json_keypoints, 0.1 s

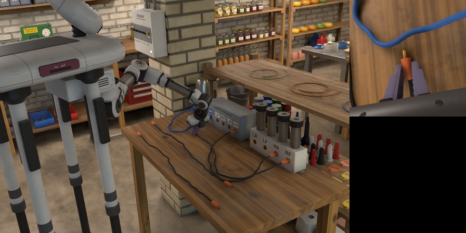R 759 34 15, 6 44 -90, 99 -15 -1, 15. Base. Camera -484 -1316 858, 59 71 -38, 75 -66 -6
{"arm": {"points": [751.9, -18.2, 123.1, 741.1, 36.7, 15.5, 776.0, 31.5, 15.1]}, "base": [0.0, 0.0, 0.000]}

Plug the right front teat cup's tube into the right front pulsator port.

{"arm": {"points": [750.8, -17.6, 124.1, 747.0, 36.5, 16.6, 766.9, 33.4, 16.2]}}
